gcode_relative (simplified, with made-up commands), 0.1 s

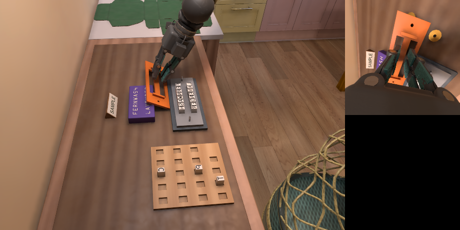R 778 -83 57, 44 13 -89, -86 -22 -46, 20. Camera 630 606 555, 11 -71 -70, -99 -16 1

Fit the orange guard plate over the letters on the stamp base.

G91 G1 X0.9 Y0.5 Z-2.4
